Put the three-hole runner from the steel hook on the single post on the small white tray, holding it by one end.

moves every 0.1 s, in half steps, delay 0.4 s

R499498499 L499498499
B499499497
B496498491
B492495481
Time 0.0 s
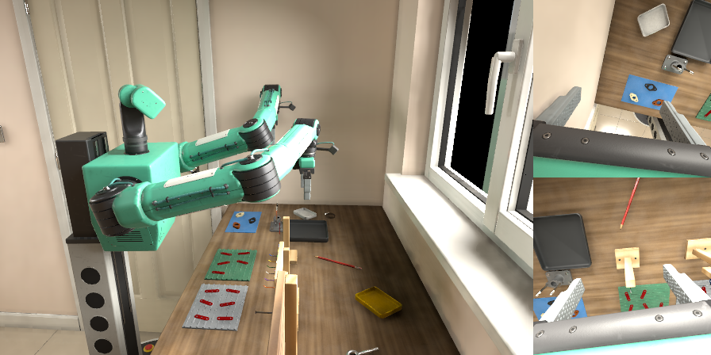C518 R529611545499600499499499400110e491568462 L503589660500600500499500400110e486563574

B488492471
B484490462
B480489453
R496498499 B477487445
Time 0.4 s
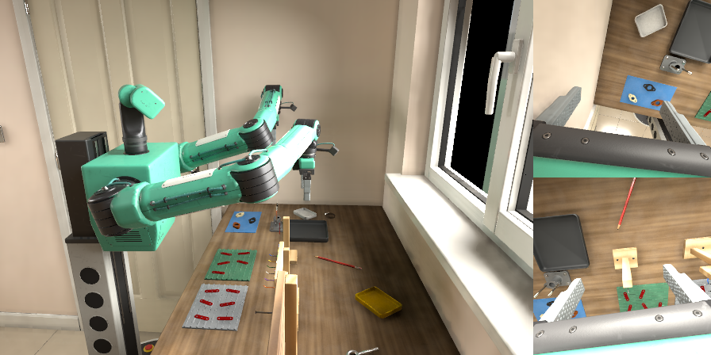C518 R528611540499600499497499400110e487568458 L505590656499600500497500400110e486563570

B474485438
B471483432
B468482426
B467481423
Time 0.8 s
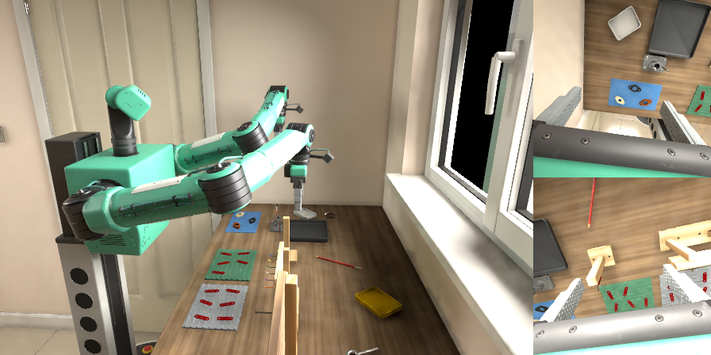C518 R518611515499600499483499401110e467568440 L511589633500600500483500401110e481563550

B465481419
B464481416
B465481417
B465480418
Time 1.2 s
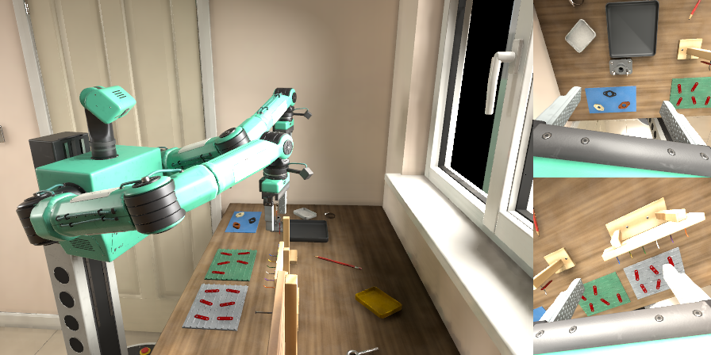C518 R497611479499600500463499407110e430568416 L514589596500600500463500407110e467563522

B465480419
B466481421
B468483426
B471484432
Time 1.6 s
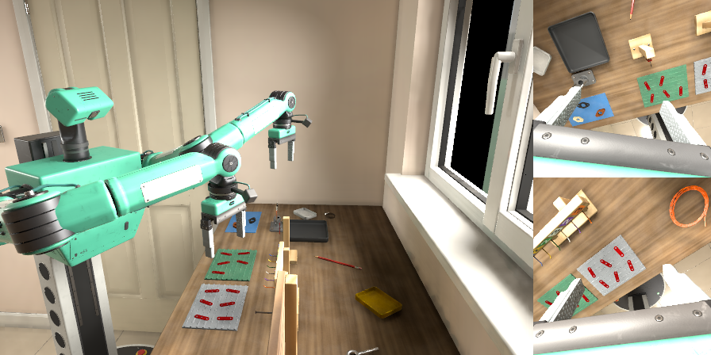C518 R463611445499600500441499419110e383568400 L508589554500600501441500419110e445563493

B474485438
B477487445
L500500503 B480488452
B484490461
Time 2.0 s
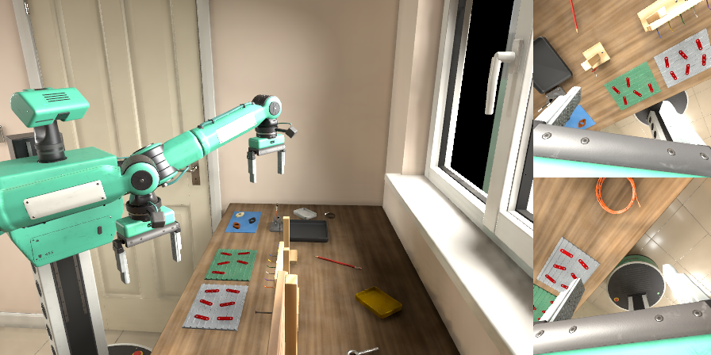C518 R426610422499600501425500434110e338568395 L494589518500600501425500434110e419563473

B488492471
B492495480
B496498490
hold
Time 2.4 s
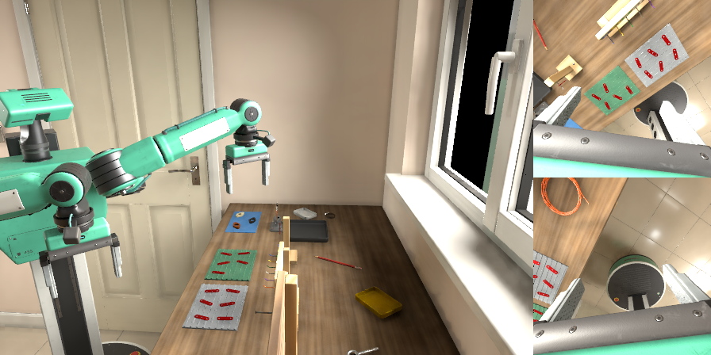C518 R400610411499600501416500445110e310568398 L480589497500600501416500445110e400563463

hold
hold
hold
L498508514495494493460
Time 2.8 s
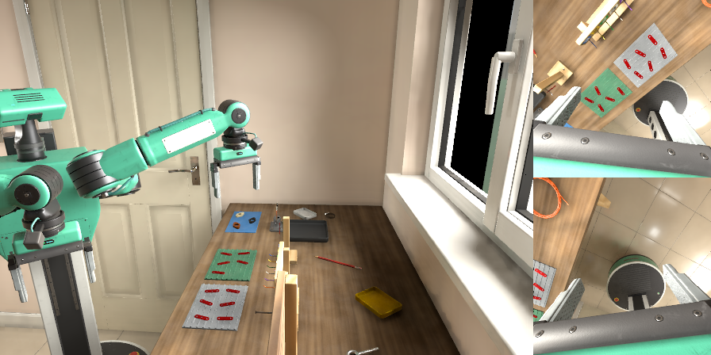C518 R393611409499600501414500448110e302569399 L477589491500600501414500449110e395563461

L504522528491490486460
L509536541486484479460
L511542548485482475460
L511544550484480472472
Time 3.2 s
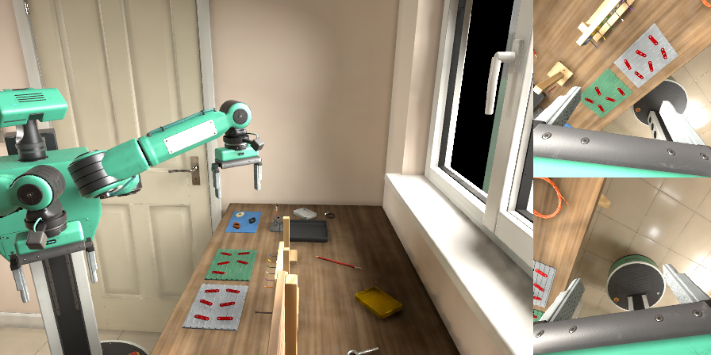C518 R393611409499600501414499448110e302568399 L477590492502600499415501447095e395564461

L512544552484478472500
L512544552484478472500
L511544553484480472500
L511542553484480472500
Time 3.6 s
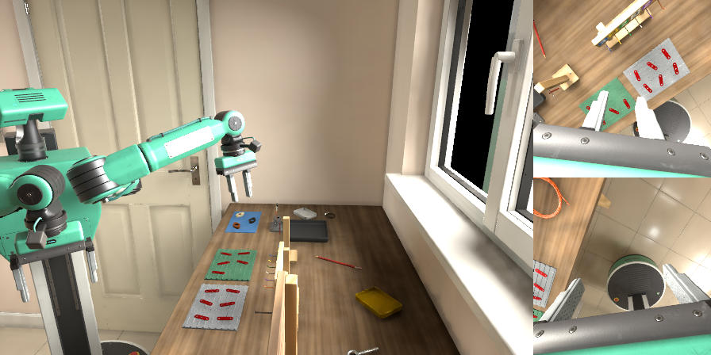C518 R393611409499600501414499448110e302568399 L480599502519598490423509436032e394568459

L512542552482480473500
L512544552482480473500
L514544553483480474500
L514544553484478472500e524528503
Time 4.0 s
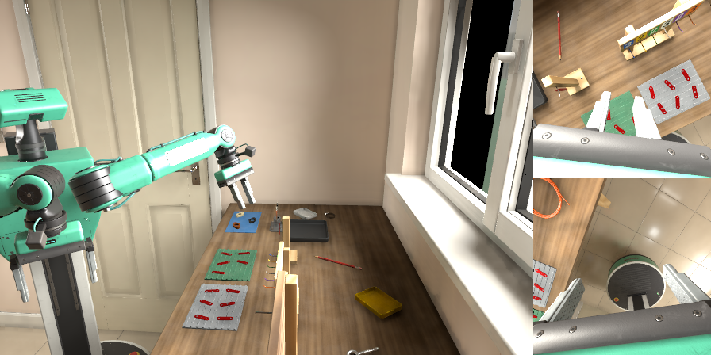C518 R393611409499600501414499448110e302568399 L483609513540590483436514424032e396573458

L514544553484478472500e529532504
L512544552483480474500
L515544552483480474500
L515544552484478472500
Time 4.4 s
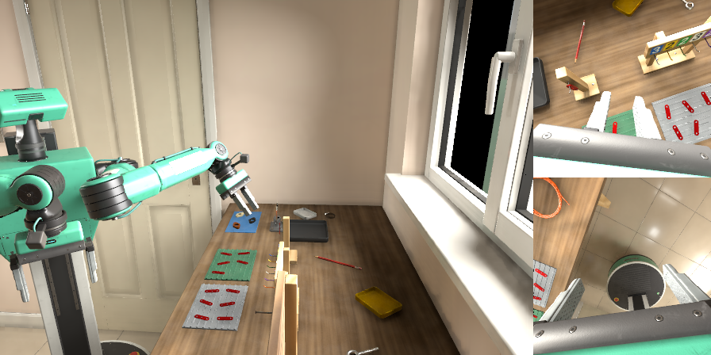C518 R393611409499600501414499448110e302569399 L486618523560577480452515414032e402578459

L517544550484478472500
L516544547483480471500
Re504502501 L518546546483480471500e532556515
L519542539485482475500
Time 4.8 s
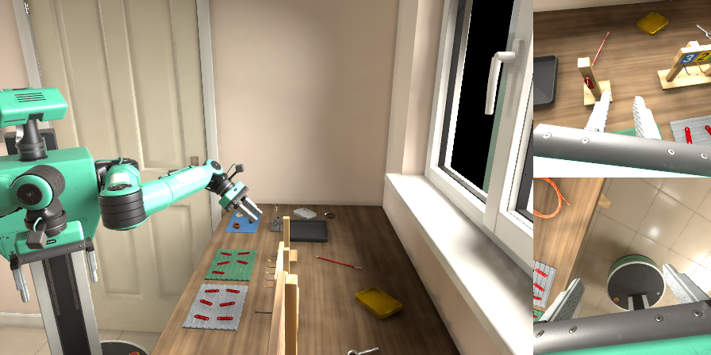C518 R393611409499600501414499448110e302568399 L490628534577562482468512406032e410588461

L520538529486484479500
L516530518491488483500
L513522509492490488500
L506510505495494493500
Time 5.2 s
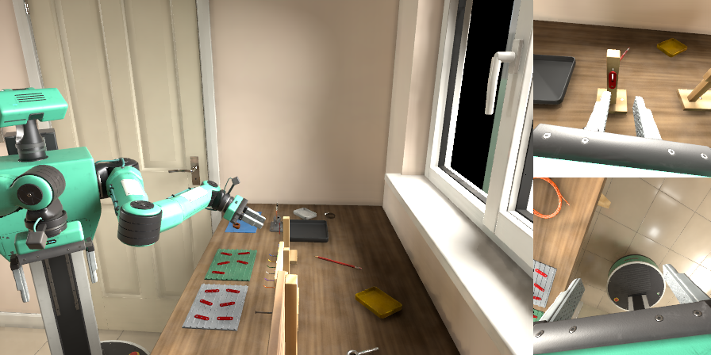C518 R393611409499600501414499448110e302568399 L494639543589543487484505401032e418599464

hold
hold
hold
hold
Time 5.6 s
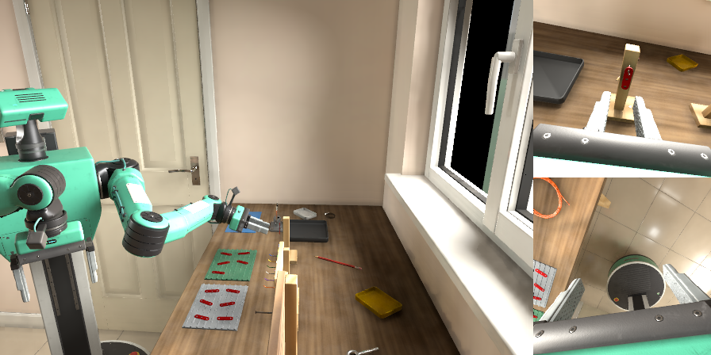C518 R393611409499600501414499448110e302568399 L498644546593535492491500400032e419606465

hold
L496494502
hold
L497496500
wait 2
L521508495e501498501
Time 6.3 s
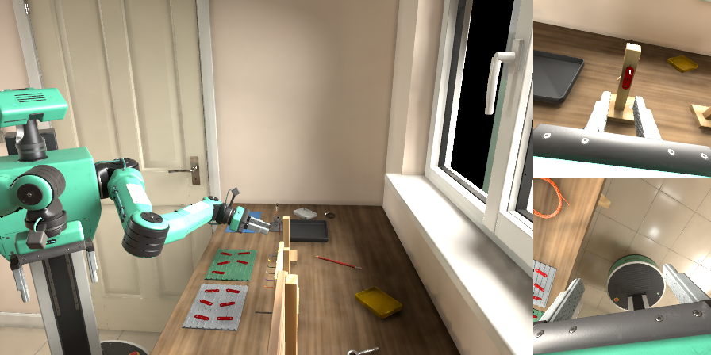C518 R393611409499600501414499448110e302568399 L497643546593535492491500400032e419606465

L543516488e504502504
L545516489e504506504
L531512496e506506505
L517506499500500497500e504500501
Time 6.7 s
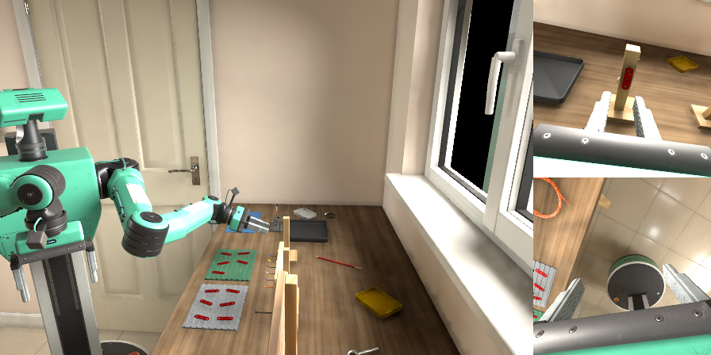C518 R393611409499600501414499448110e302568399 L499644545593534492491500400032e419606465

L508500500
L503498500
hold
hold
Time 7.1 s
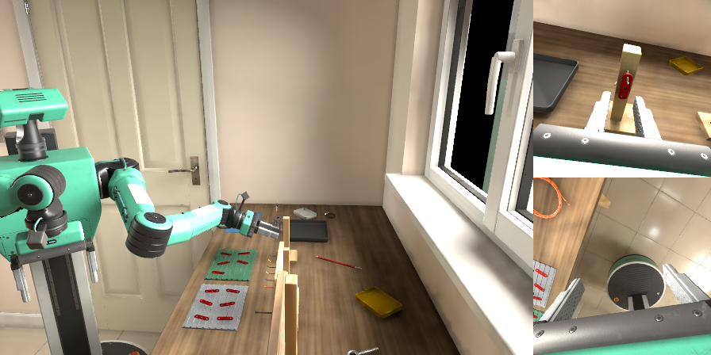C518 R393611409499600501414499448110e302568399 L507647544594534492491500400032e421606466

hold
L497498500500500500468
hold
hold
hold
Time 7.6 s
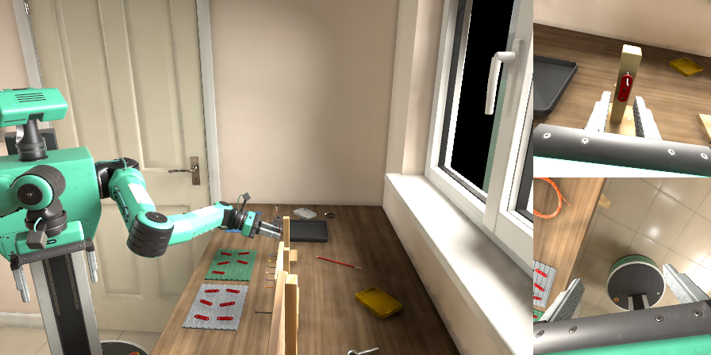C518 R393611409499600501414499448110e302568399 L507648544594533491491500400032e421606466

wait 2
L494496503500500506500
L489496503501500514500
L483494504501500520500
L479494502502500521500
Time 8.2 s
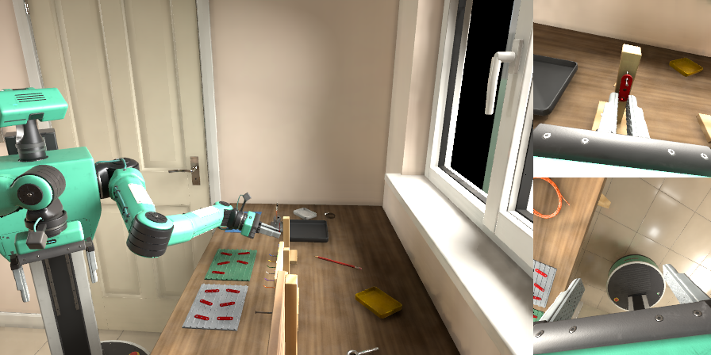C518 R393611409499600501414499448110e302568399 L507648544594534491491500400012e421606466

L479496502502500521500
L482496502501500523500
Re504502501 L485494502502500521500e500454500
L485492502502500518500
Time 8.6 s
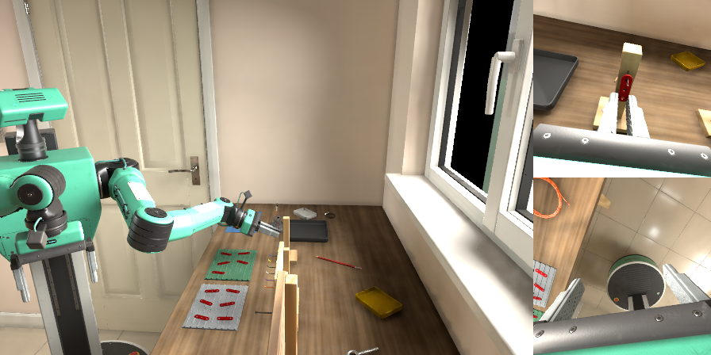C518 R393611409499600501414499448110e302568399 L505647544590543492491500400012e422600466

L482490502501500517500
L482488502499500516500
L476482503501500517500
L468476503502500521500
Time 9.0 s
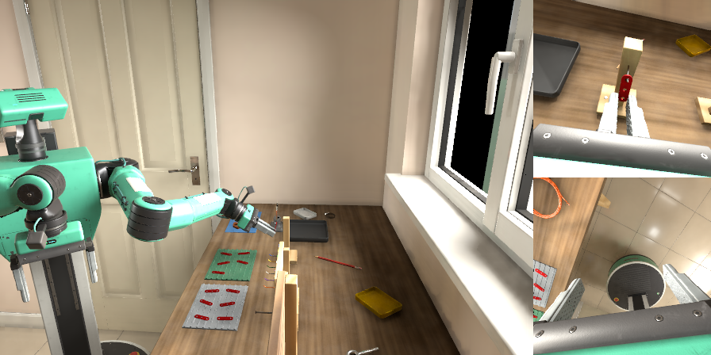C518 R393611409499600501414499448110e302568399 L502647544582557493491500400012e422592466

L472476513505502521500
L492482530508508518500e525472517
L509490549511514515500e553486534
L520494561512518516500e569496549
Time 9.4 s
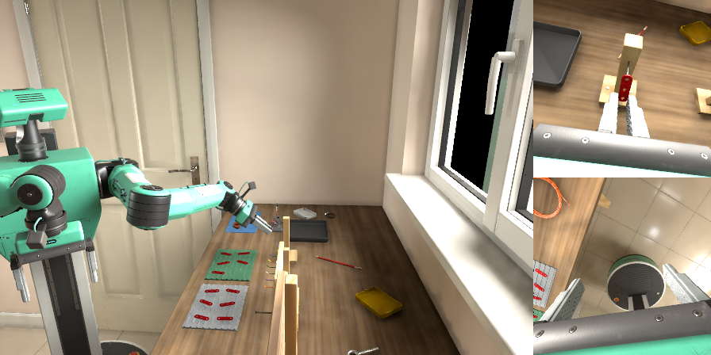C518 R393611409499600501414499448110e302568399 L498644545574567493491500400012e421583466

L525494571515522519500e573506553
L528494579518524522500e577514561
L530496584519524520500e572520563
L531496582519524520500e567522566
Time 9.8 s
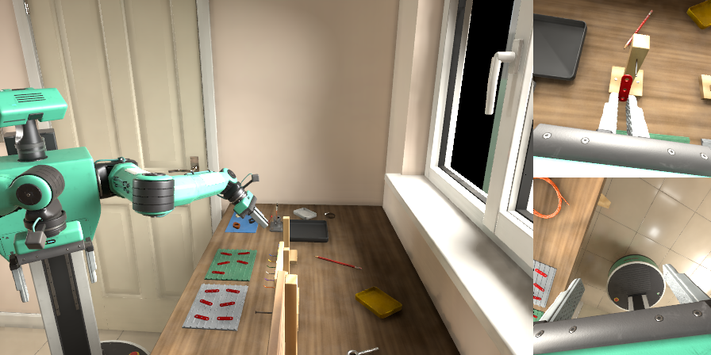C518 R393611409499600501414499448110e302568399 L497641552564576493484505401012e431580474

L531498582519524520500e560520565
L531498582519524520500e556526567
L532500583518524522500e551526568
L534502582518524522500e547528570
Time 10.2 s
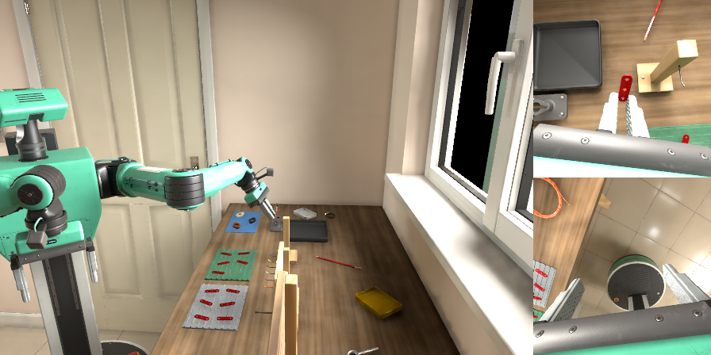C518 R393611409499600501414499448110e302568399 L504640568550586494465513407012e447583488

L534504582519524520500
L534502582519526520500
L532504583519526520500
L532506583519524520500
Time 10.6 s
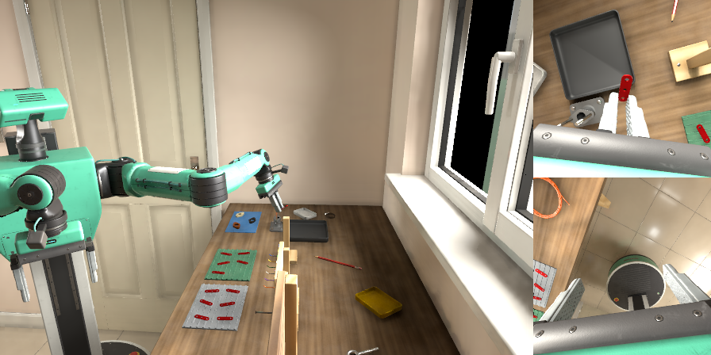C518 R393611409499600501414499448110e302568399 L511641586534594498446518417012e459588504

L532510583519524520500
L534512582519524520500
L534514582519524520500
L534516582519524520500
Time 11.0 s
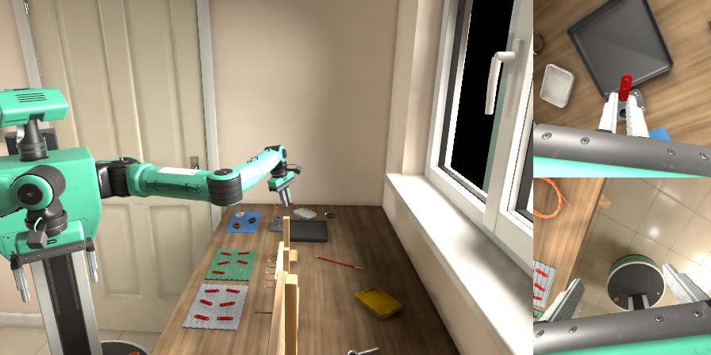C518 R393611409499600501414499448110e302568399 L519642603519598507429518432012e467594520

L532522581519526520500
L532526578519526520500
L529530572518524519500
L526534561515520516500
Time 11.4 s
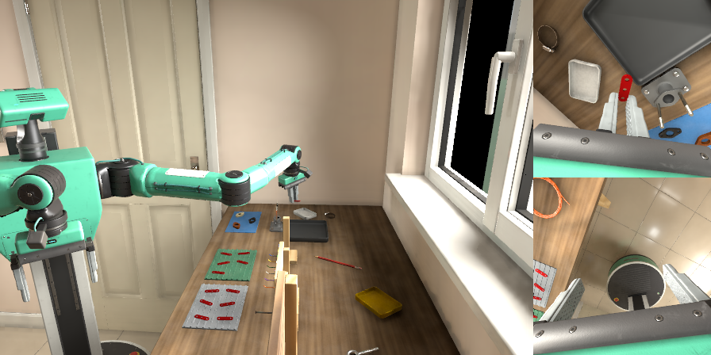C518 R393611409499600501414499448110e302568399 L526646621504598519416514448012e471601538

L519534547512518514500
L511530532510514509500
L505520518506510505500
L500506506503504503500
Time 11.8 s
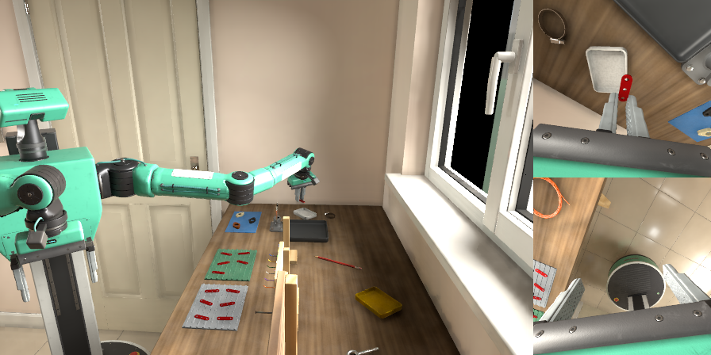C518 R393611409499600501414499448110e302568399 L533652637493595532406505465012e472607556

hold
hold
L497498500
L500512497
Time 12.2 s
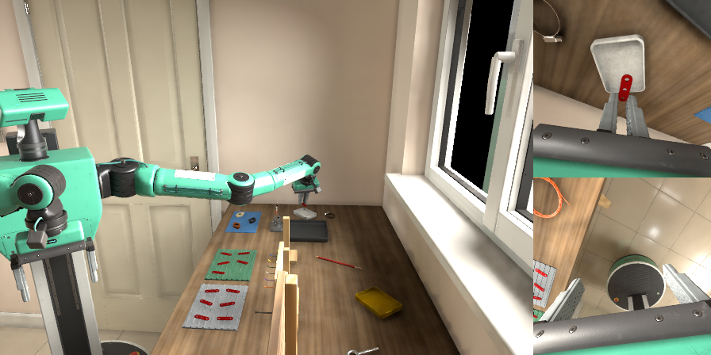C518 R393611409499600501414499448110e302568399 L536658643490592538403500474012e471609562

L503536494499500499500e499506504
L504548493e496514504
L501540496
L499526499
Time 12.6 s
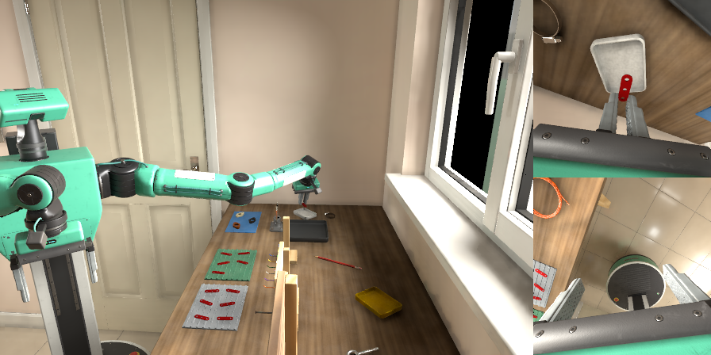C518 R393611409499600501414499448110e302568399 L536658643490592538403500474012e471610562

L496514499
L496506499
L497502500
hold
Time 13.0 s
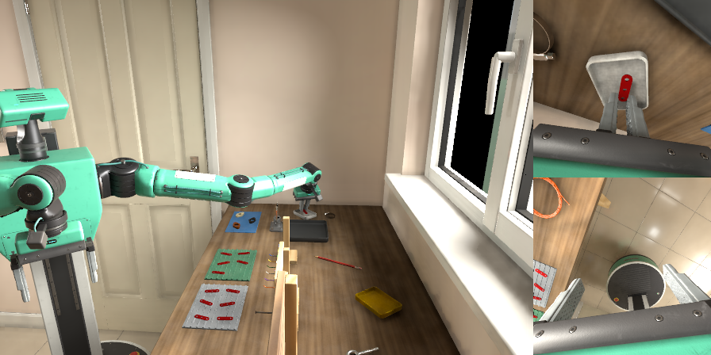C518 R393611409499600501414499448110e302568399 L537668642490592538403500474012e470613563

hold
hold
L497496500500500500510
L497496500500500500509
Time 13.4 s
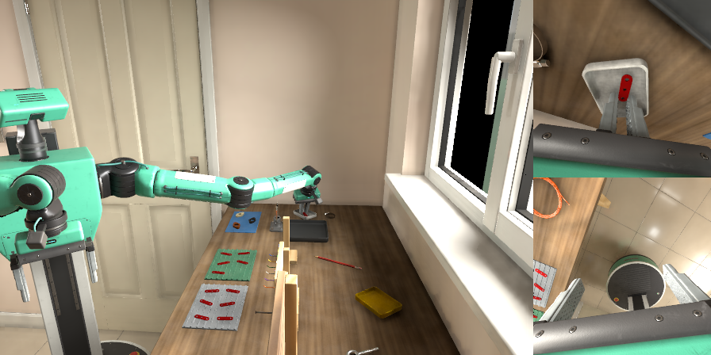C518 R393611409499600501414499448110e302568399 L537670642490592538403500474012e470613563

hold
hold
L497488500
L497474500
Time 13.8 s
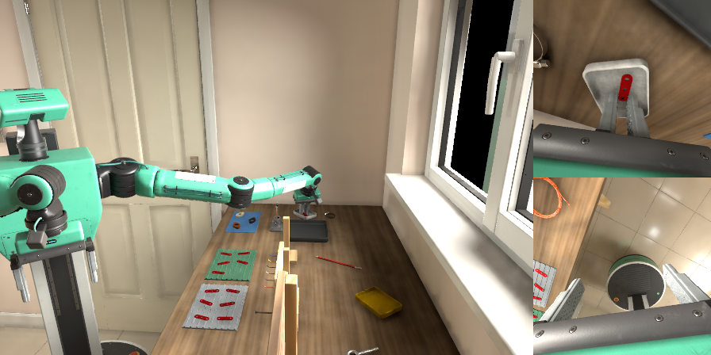C518 R393611409499600501414499448110e302568399 L537669642490592538403500474021e470613563

L497450497
L497426492
L498412487
L501410484e507458490
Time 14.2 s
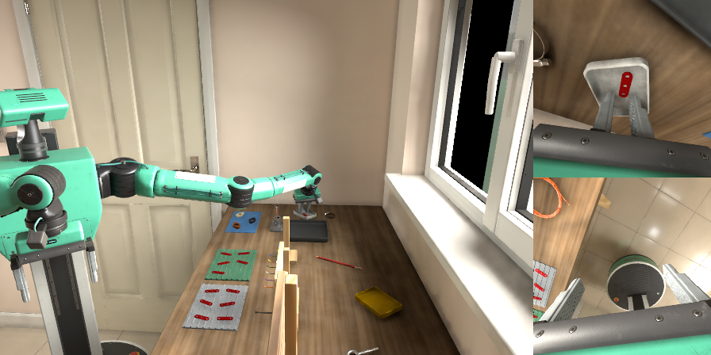C518 R393611409499600501414499448110e302568399 L537667642490592538403500474021e470613563

L499432489
L497466494
hold
L499498501
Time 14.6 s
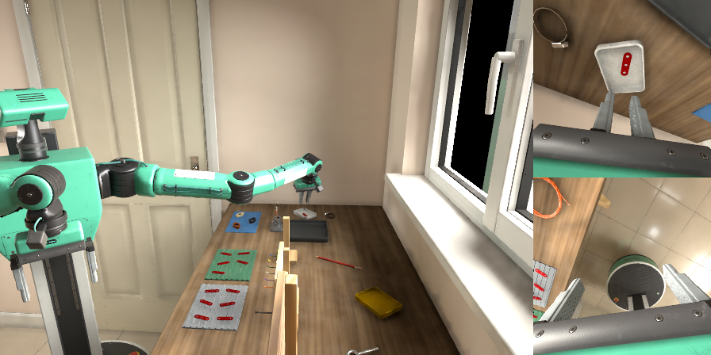C518 R393611409499600501414499448110e302568399 L538650639490592538403500474021e472605559

hold
hold
hold
hold
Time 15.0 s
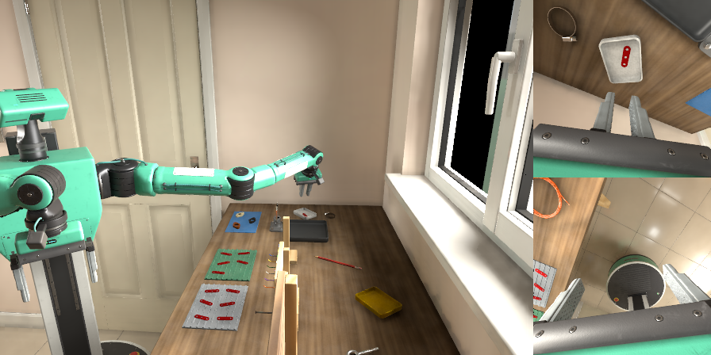C518 R393611409499600501414499448110e302568399 L538646638490592538403500474021e472603559

hold
hold
hold
hold
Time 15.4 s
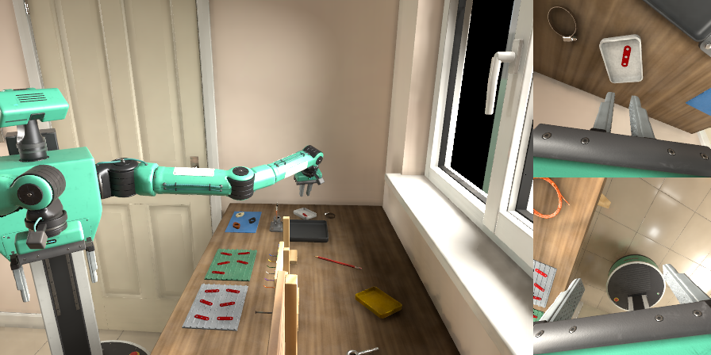C518 R393611409499600501414499448110e302568399 L538646639490592538403500474021e472603559

hold
hold
hold
hold
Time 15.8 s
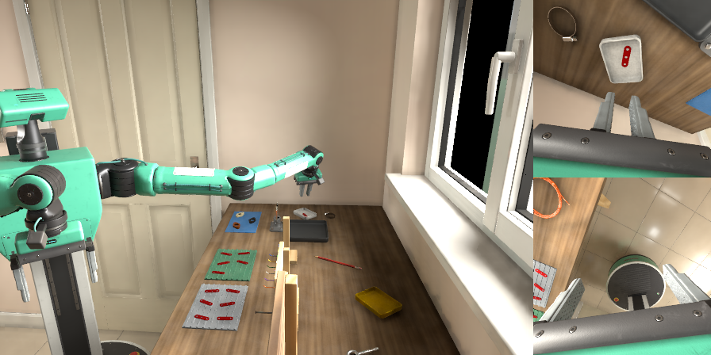C518 R393611409499600501414499448110e302568399 L538646639490592538403500474021e472603559

done
